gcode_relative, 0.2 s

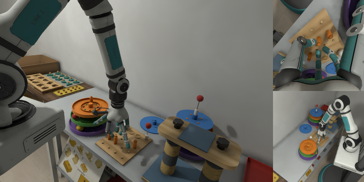R 399 -173 74, 0 0 -100, 95 -31 0, 27, tips 0 -22 147, 113 -37 129, 12 17 146, -13 17 146, -112 -36 130. Base. Camera -172 -459 583, 86 31 -40, 37 -92 9

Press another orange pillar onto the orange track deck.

G91 G1 X1.0 Y0.2 Z-15.8 A0.0 B0.0 C0.0 S26.4
